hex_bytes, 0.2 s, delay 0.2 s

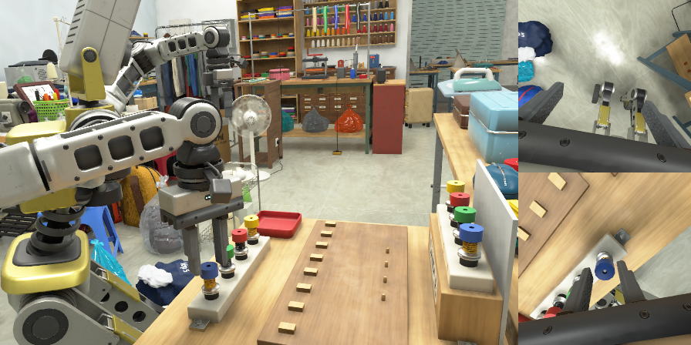R -92 295 571, 0 100 0, -78 0 -62, 35. L -119 165 1263, 0 100 0, 38 0 -92, 110. Base. Camera 377, -2 27 96, 100 6 0

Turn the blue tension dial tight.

8008008008067FE38BFFF800800800800800800000800800800
